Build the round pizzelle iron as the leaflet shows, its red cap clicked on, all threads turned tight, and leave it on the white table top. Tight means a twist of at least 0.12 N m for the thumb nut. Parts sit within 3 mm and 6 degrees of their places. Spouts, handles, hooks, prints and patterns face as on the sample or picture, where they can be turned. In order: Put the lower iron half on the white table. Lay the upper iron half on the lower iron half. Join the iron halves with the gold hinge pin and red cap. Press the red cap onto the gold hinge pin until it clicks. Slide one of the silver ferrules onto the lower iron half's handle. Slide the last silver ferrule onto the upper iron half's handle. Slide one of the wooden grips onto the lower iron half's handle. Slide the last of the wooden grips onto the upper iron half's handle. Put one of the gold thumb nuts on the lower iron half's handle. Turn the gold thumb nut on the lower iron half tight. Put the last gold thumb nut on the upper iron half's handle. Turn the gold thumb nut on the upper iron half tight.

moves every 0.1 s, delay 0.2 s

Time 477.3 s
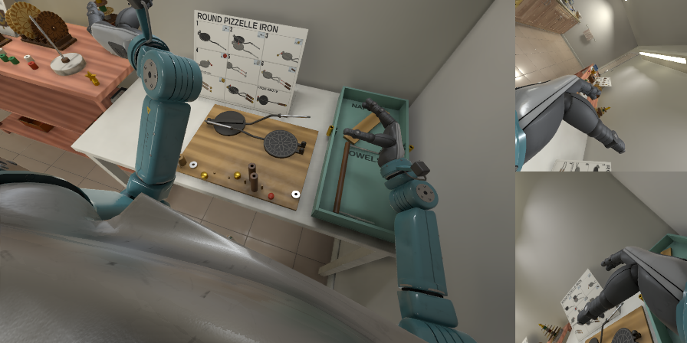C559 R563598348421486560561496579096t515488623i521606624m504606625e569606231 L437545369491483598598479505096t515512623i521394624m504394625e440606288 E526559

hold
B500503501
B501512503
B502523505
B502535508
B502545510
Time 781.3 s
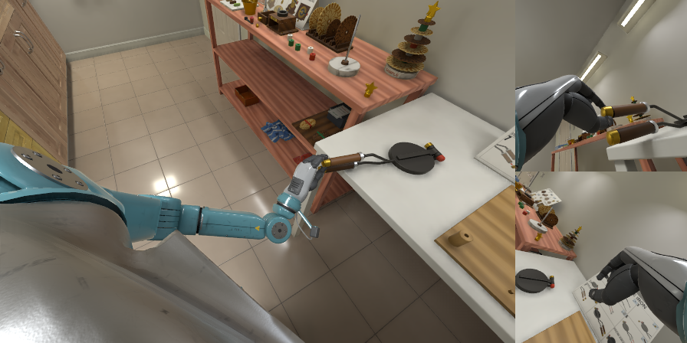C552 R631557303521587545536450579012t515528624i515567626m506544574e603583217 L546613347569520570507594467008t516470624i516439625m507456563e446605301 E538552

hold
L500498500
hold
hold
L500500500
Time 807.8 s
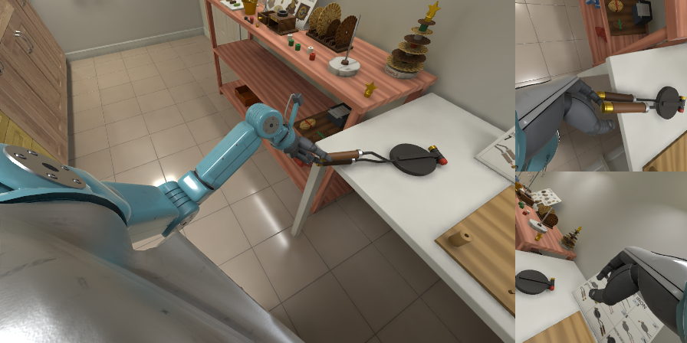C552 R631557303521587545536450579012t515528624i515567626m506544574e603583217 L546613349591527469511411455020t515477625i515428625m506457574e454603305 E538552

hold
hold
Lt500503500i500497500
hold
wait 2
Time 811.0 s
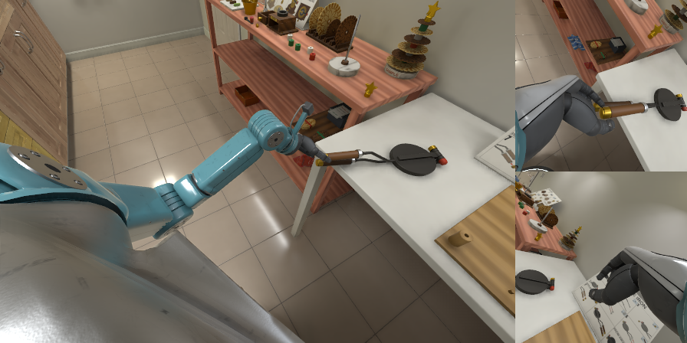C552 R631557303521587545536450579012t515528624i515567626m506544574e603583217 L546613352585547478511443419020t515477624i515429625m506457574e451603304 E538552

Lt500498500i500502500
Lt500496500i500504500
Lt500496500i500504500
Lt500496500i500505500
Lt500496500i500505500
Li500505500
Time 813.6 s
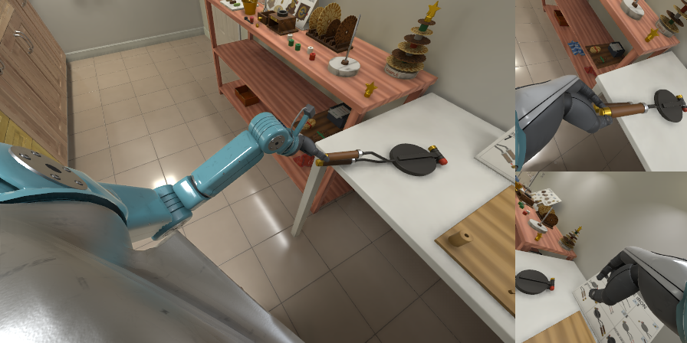C552 R631557303521587545536450579012t515528624i515567626m506544574e603583217 L546613352585550482512449415006t515469624i516439625m506456563e450604303 E538552

L500499499513500502500
L500499498516500502500
L500500498517500502500
L500500498518500502500
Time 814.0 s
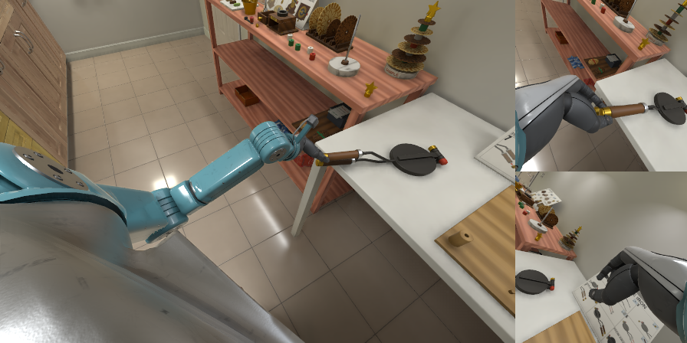C552 R631557303521587545536450579012t515528624i515567626m506544574e603583217 L546613352583554491513464408006t515469624i516439625m506455563e448604302 E538552

L500500498519500502500
L500500498519500503500
L500500498518500503500
L500500498517500502500
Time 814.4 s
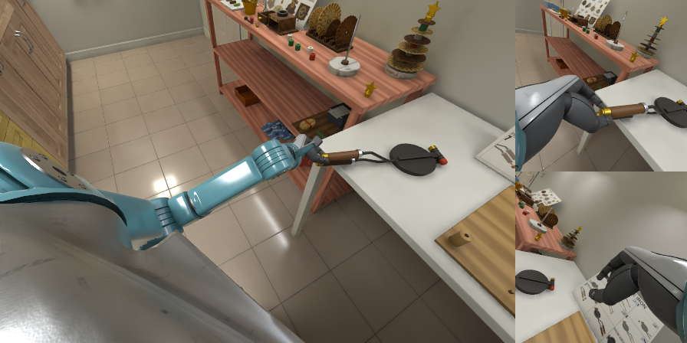C552 R631557303521587545536450579012t515528624i515567626m506544574e603583217 L546613352582557506514490401006t515469624i516439625m506455563e446606297 E538552

L500500498511501501500
hold
hold
L500500499505500501500
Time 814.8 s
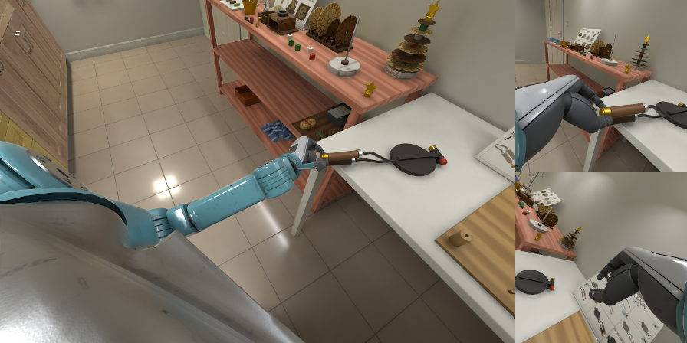C552 R631557303521587545536450579012t515528624i515567626m506544574e603583217 L546613351580557519513514402006t515469624i516439625m506455563e445608292 E538552

L500500499511500501500e498501494
L500500498512500501500
L500500499510500501500
L500500499506500501500
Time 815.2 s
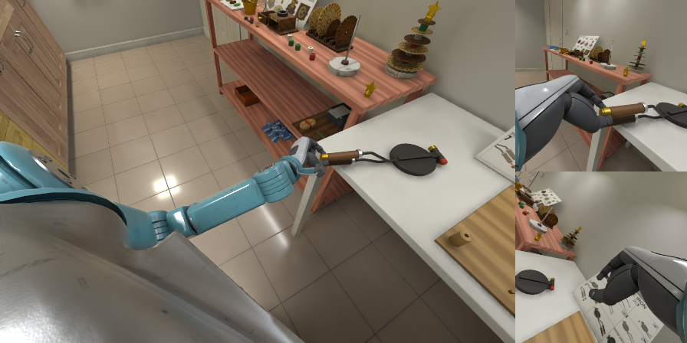C552 R631557303521587545536450579012t515528624i515567626m506544574e603583217 L546613351579556524513524404006t515469624i516439625m506455563e444609290 E538552

hold
hold
hold
hold
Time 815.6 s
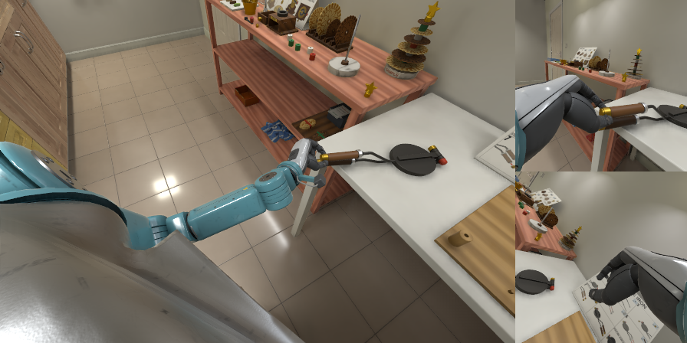C552 R631557303521587545536450579012t515528624i515567626m506544574e603583217 L546613351578555528512531406006t515469624i516439625m506455563e444609289 E538552

hold
L499499501
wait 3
L500500499505500501500
L500500498510500501500
L500500498511500501500
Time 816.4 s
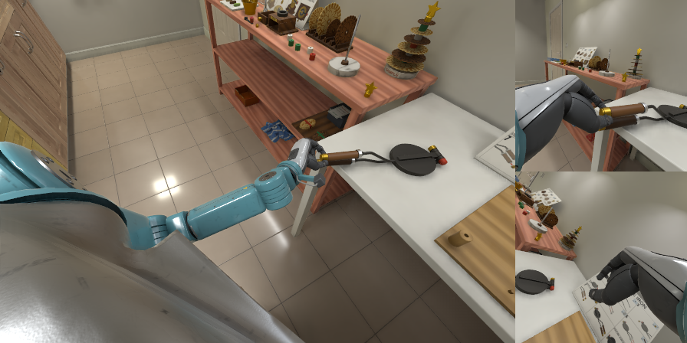C552 R631557303521587545536450579012t515528624i515567626m506544574e603583217 L546613351578555528512531406006t515469624i516439625m506455563e444609289 E538552

L500500499509500501500
L500500499506500501500t505463481
hold
hold
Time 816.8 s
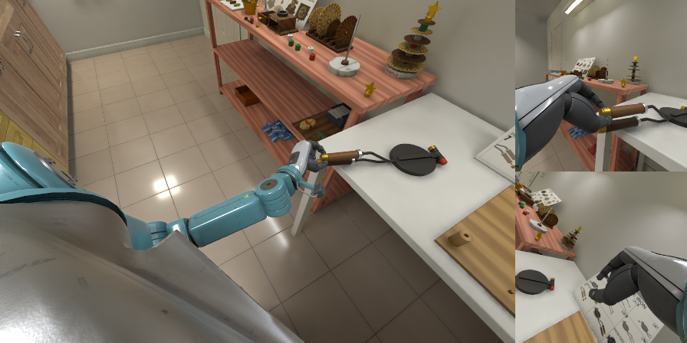C552 R631557303521587545536450579012t515528624i515567626m506544574e603583217 L546613351577552536512544411006t515469624i516439625m506455563e445610285 E538552

hold
L499499500505500500500
L499500500510500501500e499501496
L500500499512500502500
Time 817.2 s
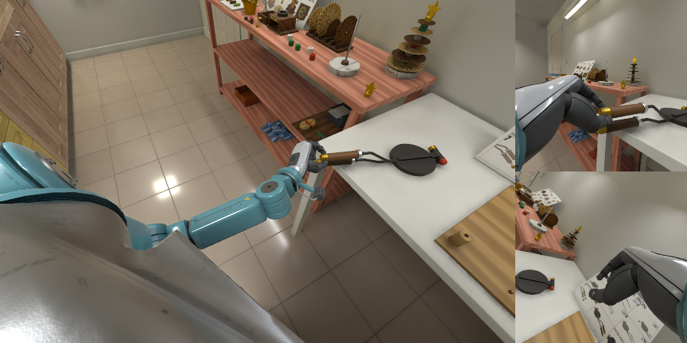C552 R631557303521587545536450579012t515528624i515567626m506544574e603583217 L546613351577552537512546412006t515468624i516439625m506455563e445610285 E538552

L500500499511500501500
hold
L500499499502500500500
hold
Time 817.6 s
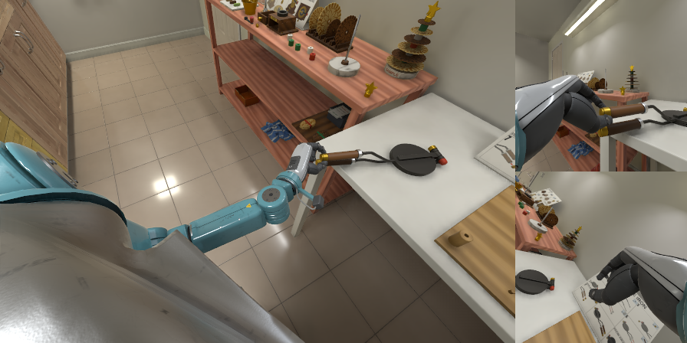C553 R631557303521587545536450579012t515528624i515567626m506544574e603583217 L546613351576547545511559420006t515468624i516439625m506455563e445611282 E538552

hold
hold
L499500500508500501500
L499501499516500502500
L500502498519500503500
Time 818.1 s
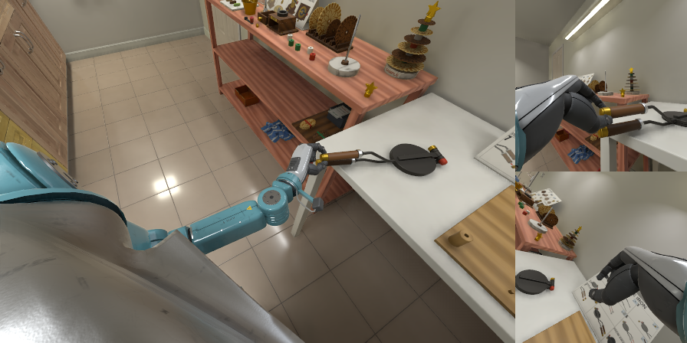C552 R631557303521587545536450579012t515528624i515567626m506544574e603583217 L546613351576546545511560421006t515468624i516439625m506455563e445611282 E538552

L500501498518501503500
L500501498518501503500
L500501499519500502500
L500501499519500502500
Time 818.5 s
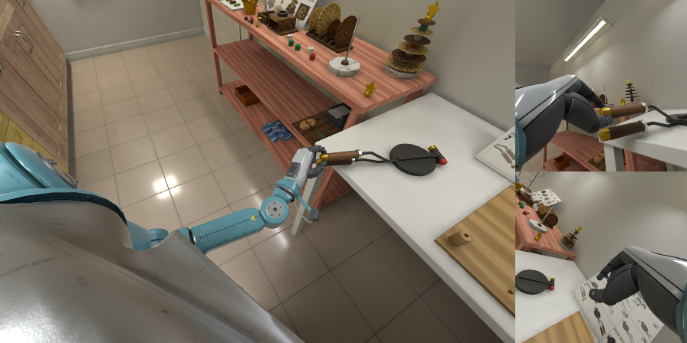C552 R631557303521587545536450579012t515528624i515567626m506544574e603583217 L546613351575537555508578438006t516468624i516439625m506455563e445611283 E538552

L500501499518500502500
L500501499511500502500
L500500500504500501500
hold
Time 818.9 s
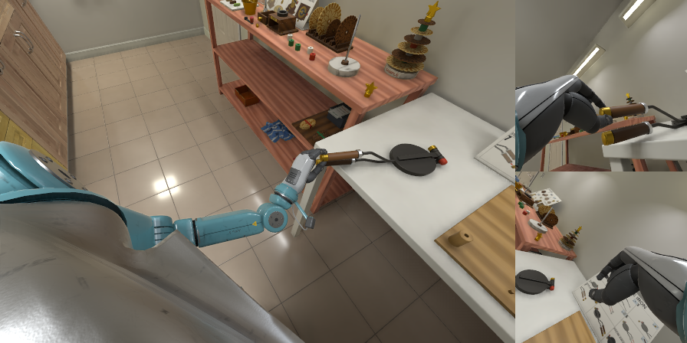C552 R631557303521587545536450579012t515528624i515567626m506544574e603583217 L546613351574523564505592461006t516469624i516439625m506455563e445609290 E538552

hold
Lt502480493i504520493
Lt501500500i500501500
L500499499499501500500t500501500i499499500
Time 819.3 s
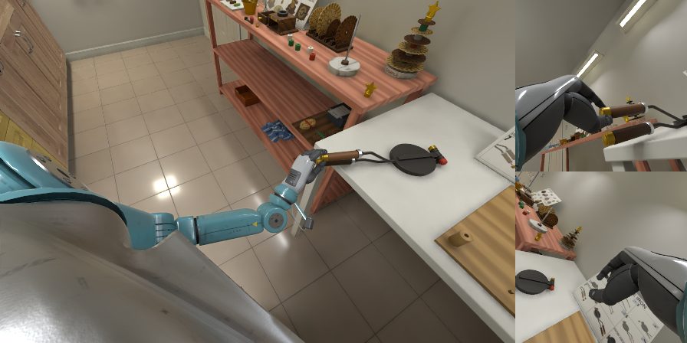C552 R631557303521587545536450579012t515528624i515567626m506544574e603583217 L546613351574521564504593465006t516469624i516439625m506455563e445609291 E538552

Lt500501500i499499500
L500500500498500500500t500501499i500498499
L500500501494499499500t500501499i500498499
L500499502479499497500t500507500i499492500m500501504
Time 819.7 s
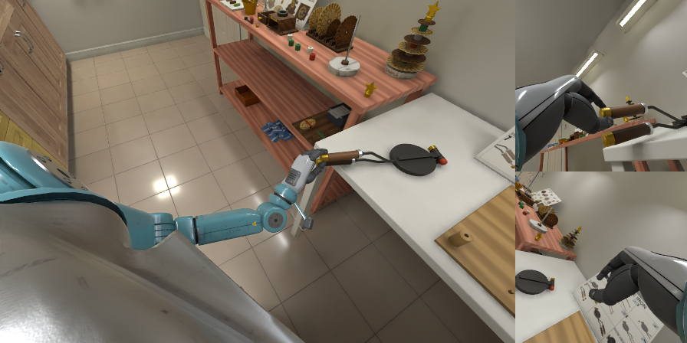C552 R631557303521587545536450579012t515528624i515567626m506544574e603583217 L546613351574522564504593464011t515472624i516437625m506455563e445608291 E538552

L500498503464499496500i499494501m500501506e506511457
L499496502463500495500t500504501m500500506
L499495501470500495500i500499500m500500506e506504480
L499497502472500495500t500499500m500500502e496497514
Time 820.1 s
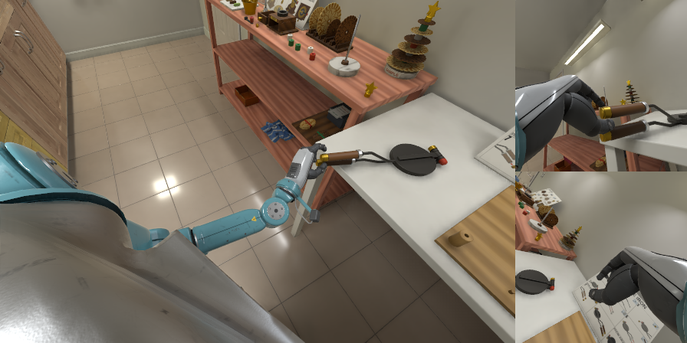C552 R631557303521587545536450579012t515528624i515567626m506544574e603583217 L546613351575540553509574433019t515478624i515430625m506456567e446611282 E538552

L500500503469500496500t500499500m500500502
L500501504463500496500m500500502
L500501503457500495500m500501503e502491535
L500501504452501494500m500500502
